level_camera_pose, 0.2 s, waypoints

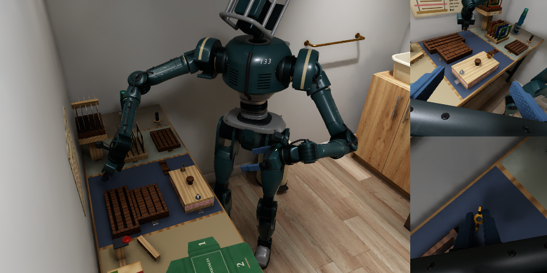R -436 916 1086, -50 86 6, 10 -1 99, 15. L 157 716 942, -82 42 38, 44 5 89, 110. Base. Camera 980, 0 55 84, 100 1 0
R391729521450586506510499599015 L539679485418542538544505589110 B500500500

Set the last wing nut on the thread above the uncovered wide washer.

R400725519450586499495499600000
